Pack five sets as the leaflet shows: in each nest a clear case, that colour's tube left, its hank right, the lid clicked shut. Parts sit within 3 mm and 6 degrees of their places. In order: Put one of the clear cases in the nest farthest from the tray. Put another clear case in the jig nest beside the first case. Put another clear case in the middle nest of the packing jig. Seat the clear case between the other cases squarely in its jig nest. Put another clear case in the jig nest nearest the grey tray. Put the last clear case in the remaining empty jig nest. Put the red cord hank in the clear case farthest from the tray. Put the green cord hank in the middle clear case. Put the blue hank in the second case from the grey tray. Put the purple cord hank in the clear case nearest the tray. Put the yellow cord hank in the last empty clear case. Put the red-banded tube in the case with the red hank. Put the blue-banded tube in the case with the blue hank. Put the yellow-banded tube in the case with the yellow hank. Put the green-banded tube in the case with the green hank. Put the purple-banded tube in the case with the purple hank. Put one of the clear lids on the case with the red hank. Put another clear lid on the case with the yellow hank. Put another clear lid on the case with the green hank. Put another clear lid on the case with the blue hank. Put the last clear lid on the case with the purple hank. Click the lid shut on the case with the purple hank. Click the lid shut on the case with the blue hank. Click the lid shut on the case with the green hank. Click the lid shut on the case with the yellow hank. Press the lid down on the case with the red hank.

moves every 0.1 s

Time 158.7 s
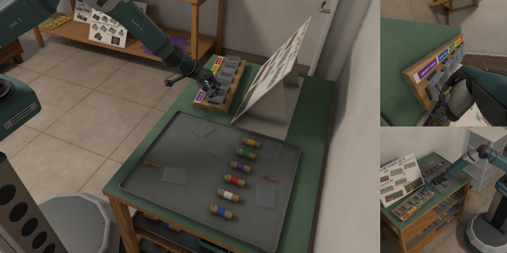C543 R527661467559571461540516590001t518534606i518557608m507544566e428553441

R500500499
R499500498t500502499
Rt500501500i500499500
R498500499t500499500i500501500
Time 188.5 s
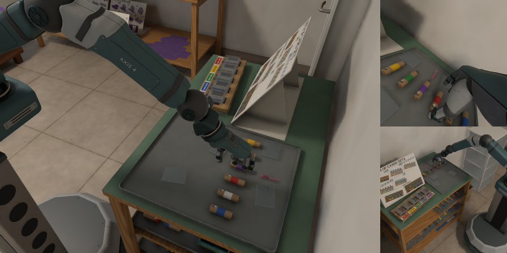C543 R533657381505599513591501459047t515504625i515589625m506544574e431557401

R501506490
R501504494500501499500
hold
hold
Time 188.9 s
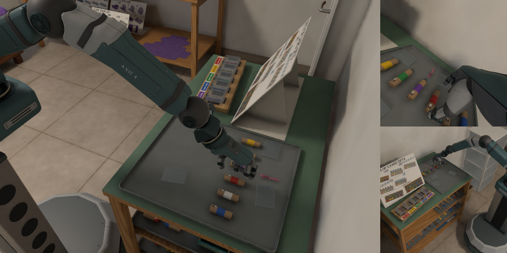C543 R533659378506599513590500457047t515504625i515589625m506544574e432559399

hold
hold
hold
R500510499
R499520499
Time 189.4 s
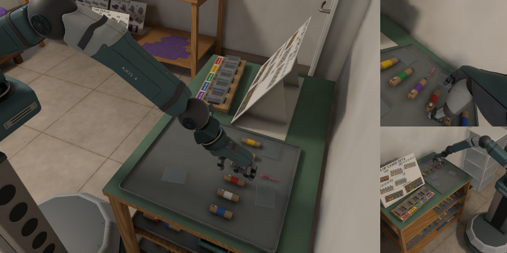C543 R533662378506599512590500457047t515504625i515589625m506544574e432559399

R499524499
R500519500t500504500i500494500
R500511500t500510500i500490500
Ri500495500
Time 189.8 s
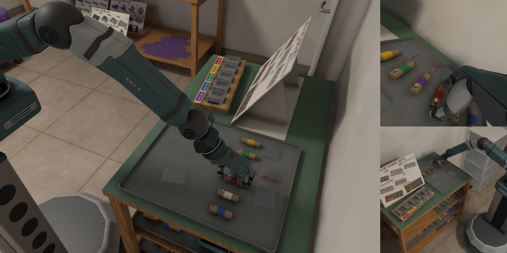C543 R533669378506599512590500457038t515510625i515582625m506544574e434564398

Rt500507500i500495500
Rt500499500m500500499
Rt500501500i501492500m500500497
R500498500
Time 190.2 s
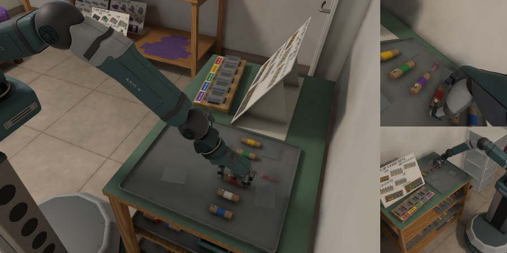C543 R533668378506599512590500457038t515509625i515580626m506544572e434564398

R500490500t500506499m500500497
R499481501499499501500t500507499m500500497
R495473505497494504500t500508499i500494499m500500497
R490472510494488508500m500500497
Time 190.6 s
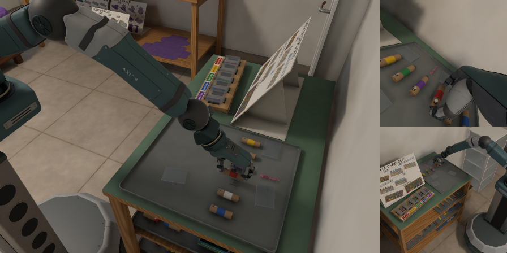C543 R532660379502600510593502462037t515510624i515580625m506544569e432560399

R488476513492482511500
R488482514491479513500m500500497
R490487513491477514500
R490490512491476515500
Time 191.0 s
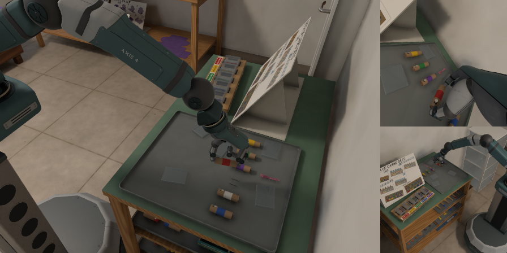C543 R526653383484598494598516490037t515510624i515580625m506544566e430555402

R490492512492475514500
R489494513493475514500
R489495512493475513500
R490496511494474513500
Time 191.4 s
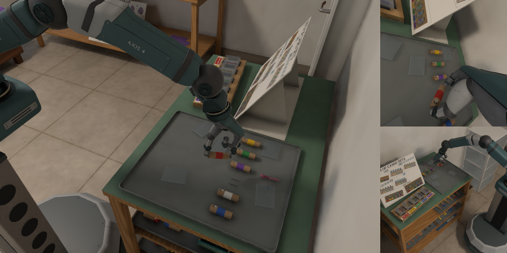C543 R522651387471593476591534522037t515510624i515580625m506544565e431556405

R490496512495474513500
R490496512496474513500
R489496511497474512500
R488498510498474512500
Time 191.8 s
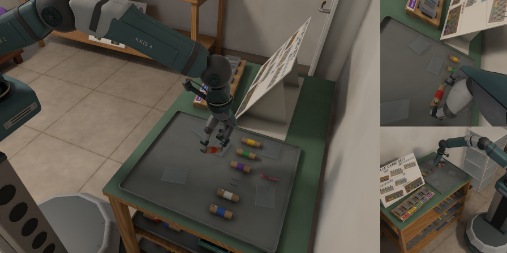C543 R517649391468585459570551550037t515510624i515580625m506544565e433559407

R488498511498474512500
R489498511499473511500
R489498510500473511500
R488498510501474512500
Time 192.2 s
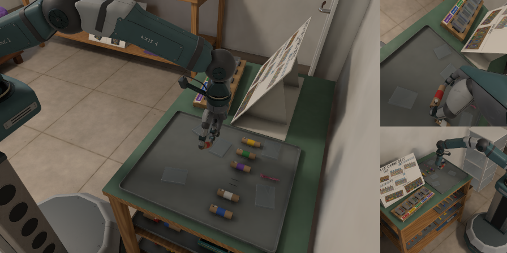C543 R512648395473580447538560571037t515510624i515580625m506544565e435561410

R488499510502474512500
R488499509503474511500t501506500m500501499
R488499509504474511500
R488499510504474511500
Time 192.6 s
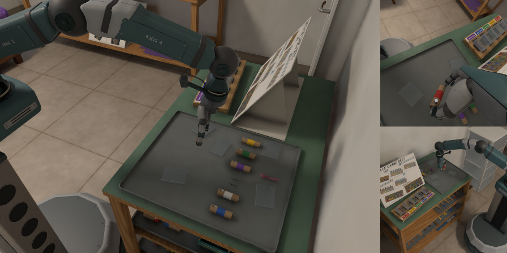C543 R508647398482579441499560580038t516510624i515580625m506545565e436563412

R488499510505474512500
R487499509506474511500
R487499508507474511500
R487500509508474512500
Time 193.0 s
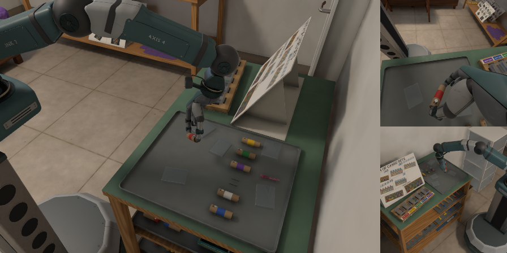C543 R503647402492582444460549578038t516509624i515580625m506545565e437565415

R488500509509475512500
R488501508510476511500
R487501508511476511500
R487501509512476512500
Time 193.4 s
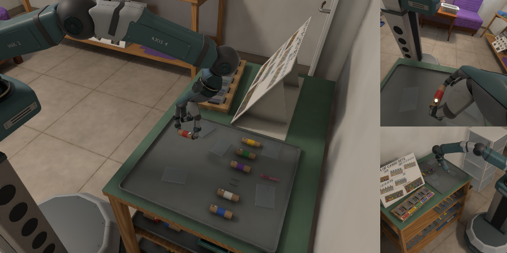C543 R498648406496589454429530563038t516509624i515580625m506545565e438567416

R487502510512477512500
R487503509513478511500
R487504508513480510500
R488505508512483509500
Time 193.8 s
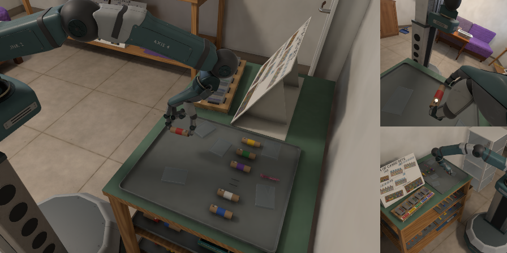C543 R493649410494595469409508542038t516509624i515580625m506545565e439570418

R490507508509487507500
R492507507506492505500
R495504504
hold
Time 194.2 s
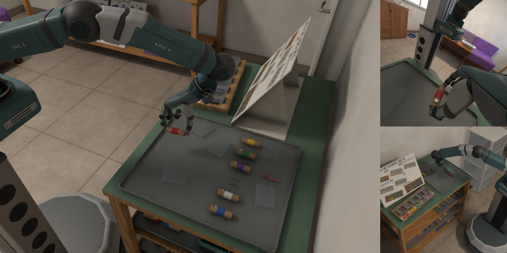C543 R490651413491596475405500532038t516509624i515580625m506545565e439571419

R500500500500500500500
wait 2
B504500500
B511500500
B519500502
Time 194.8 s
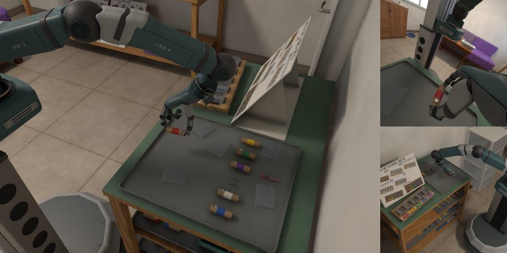C543 R491651413491597476406500533038t516509624i515580625m506545565e440571420

B527500505
B535501507
B543501508
B550501508
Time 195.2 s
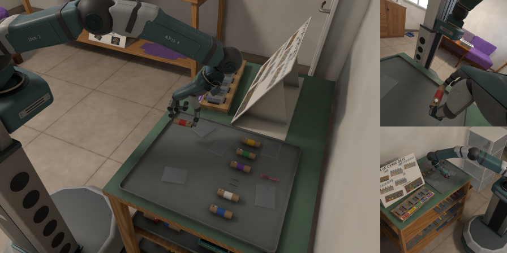C543 R497651424491597476406500533038t516509624i515580625m506545565e446571432

B556501506
B561502506
B565502505
B570502503
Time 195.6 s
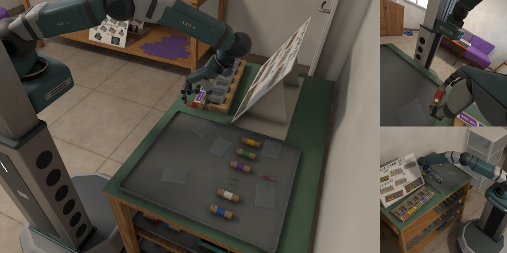C543 R507651448491597475405500533038t516509624i515580625m506545565e456571455

R500500500 B573502501
B575502500
B576501499
B576501497
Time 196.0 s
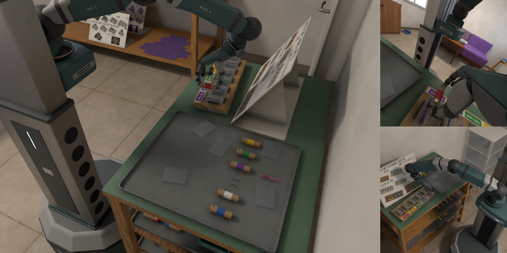C543 R520651476491597475405500532038t516509624i515580625m506545565e469571483

B575501498
B574501498
B571501497
B568501497
